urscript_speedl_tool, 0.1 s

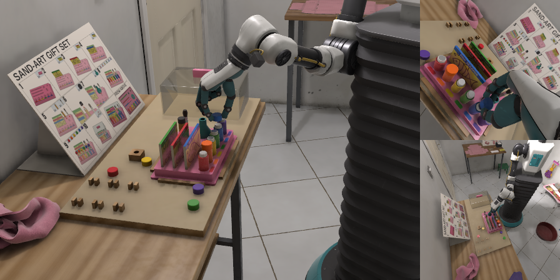R -11 583 1198, -2 100 0, -100 -2 -8, 19, tips 15 30 124, 24 63 126, 6 64 125, -10 42 56, -22 42 51. Base. Camera 1541, -2 48 88, 100 5 0

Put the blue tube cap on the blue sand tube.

speedl(in_tool([-0.006, -0.003, 0.015, 0.00, 0.00, 0.00]), a=5)
rq_move(245)
set_thumb([0.000, 0.000, 0.000])
set_index([0.000, 0.000, 0.000])
set_middle([0.000, 0.000, 0.000])
set_ring([0.000, 0.000, 0.000])
set_little([0.000, 0.000, 0.000])
set_base([0.000, 0.000, 0.00])
